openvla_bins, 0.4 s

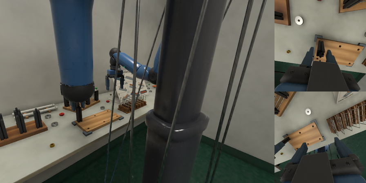R -154 -28 859, -7 95 30, 82 -12 56, 94. L -346 91 729, -7 95 30, 65 -18 74, 45. Base. Camera 439, 7 -95 -30

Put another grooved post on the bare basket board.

128 128 128 128 128 128 255 100 97 104 128 128 128 121 128 128 128
